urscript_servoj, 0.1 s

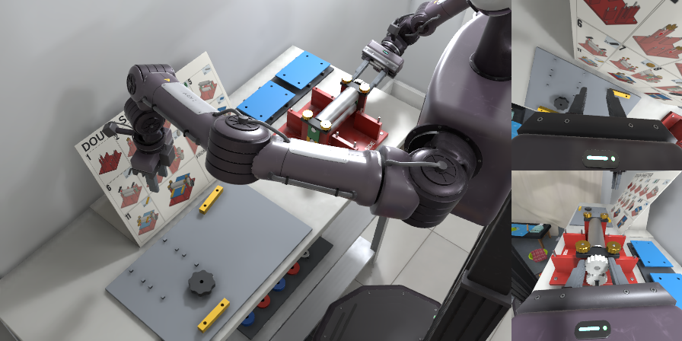R joints 71 86 -124 86 1 68 -148, 371 -364 113, 22 91 -34, 97 -19 15, 42. L joints 99 23 -117 55 -75 20 -46, 626 235 186, 0 0 -100, 19 -98 0, 36. Torso joints 840. Base. Camera 38 831 1206, 31 -55 -77, -87 -49 0
servoj([1.2472, 1.5091, -2.1644, 1.4949, 0.0160, 1.1787, -2.5817]) # right
rq_move(157) # right
servoj([1.7331, 0.4027, -2.0424, 0.9625, -1.3122, 0.3489, -0.8059]) # left
rq_move(171) # left
set_torso([0.840])
set_base([0.000, 0.000, 0.0000])

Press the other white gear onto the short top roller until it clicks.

servoj([1.2497, 1.5063, -2.1605, 1.5200, 0.0075, 1.1500, -2.5825]) # right
rq_move(180) # right
servoj([1.7323, 0.4024, -2.0433, 0.9592, -1.3117, 0.3506, -0.8084]) # left
set_base([0.000, 0.000, -0.0003])
